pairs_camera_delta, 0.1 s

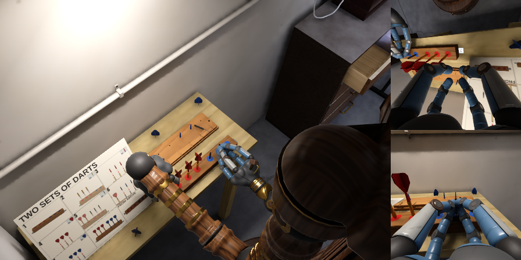R 104 76 1570, -66 -66 35, 47 0 88, 0, tips 0 -9 179, 11 0 179, 1 11 179, -11 1 179. L -120 180 1404, 13 28 95, -11 96 -26, 28, tips 0 24 178, 24 0 179, 0 -24 179, -24 0 179. Base. Camera 1431, 3 -54 -84

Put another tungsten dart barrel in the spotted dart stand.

R: position x=+0 y=+0 z=+0 rotation rx=+0.0 ry=+0.0 rz=+0.0 grip=+1 thumb thumb_x=+0 thumb_y=-4 thumb_z=-1 index index_x=+1 index_y=+0 index_z=-3 middle middle_x=-1 middle_y=+2 middle_z=-2 ring ring_x=-1 ring_y=-1 ring_z=-2 | L: position x=+0 y=+0 z=+0 grip=+1 thumb thumb_x=+0 thumb_y=+0 thumb_z=+0 index index_x=+0 index_y=+0 index_z=+0 | base forward=+0 left=+0 turn_left=+0.0
